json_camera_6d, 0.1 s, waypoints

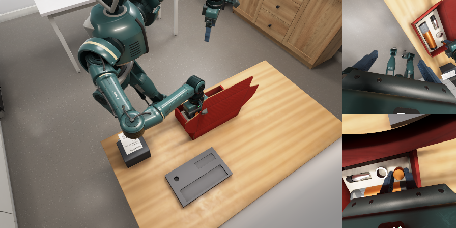R 125 23 994, 12 68 72, -86 44 -27, 29. L 180 -382 953, 1 55 83, -33 79 -52, 110. Base. Camera 1730, -1 -55 -83
{"right": {"position": [0.125, 0.023, 0.994], "rotation": [0.501, 0.583, -0.639, -0.857, 0.438, -0.273], "gripper": 0.029}, "left": {"position": [0.180, -0.382, 0.953], "rotation": [0.944, 0.270, -0.190, -0.330, 0.789, -0.519], "gripper": 0.110}, "base": [0.000, 0.000, 0.000]}

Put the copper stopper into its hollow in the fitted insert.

{"right": {"position": [0.125, 0.025, 0.995], "rotation": [0.503, 0.576, -0.644, -0.856, 0.435, -0.279], "gripper": 0.019}, "left": {"position": [0.180, -0.382, 0.953], "rotation": [0.944, 0.270, -0.190, -0.330, 0.788, -0.519], "gripper": 0.110}, "base": [0.000, 0.000, 0.000]}
